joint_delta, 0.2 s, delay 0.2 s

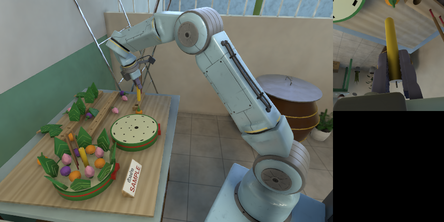R joints 3 38 -1 74 -43 87 -94, 637 -94 176, -10 -30 -95, 95 -32 1, 14. Torso joints 441. Base. Camera 121 448 547, 47 -68 -56, -82 -57 1

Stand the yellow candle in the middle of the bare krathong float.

R414452480588532549720486 B500500500
